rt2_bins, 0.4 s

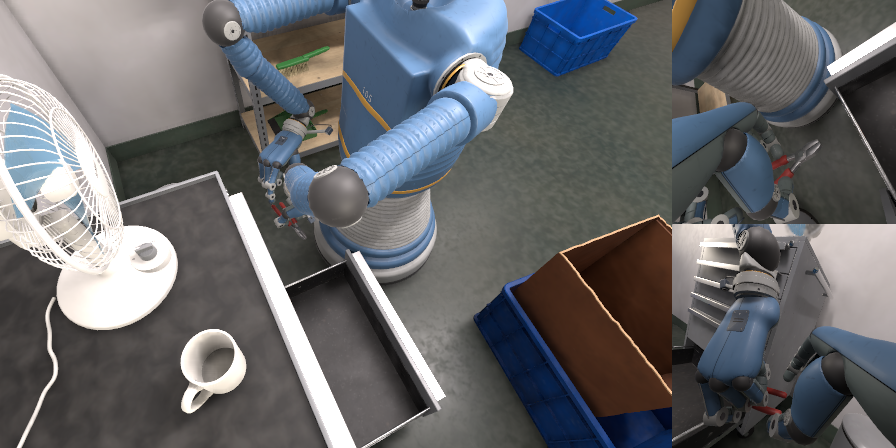R 439 -25 396, 28 44 -85, 82 36 45, 46, tips 27 25 198, 27 125 200, 11 70 119, -19 64 106. L 446 56 335, 53 -17 -83, 83 31 46, 21, tips 29 -42 176, 31 -106 178, 11 -72 102, -19 -69 90. Camera 651 765 1453, -26 -47 -84, -90 44 3

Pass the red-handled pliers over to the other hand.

0 136 144 109 132 121 121 178 128 128 128 128 128 128 128 128 128 128 128 128 128 128 128 128 128 128 245 128 128 128 128 128 128 128 128 128 128 128 128
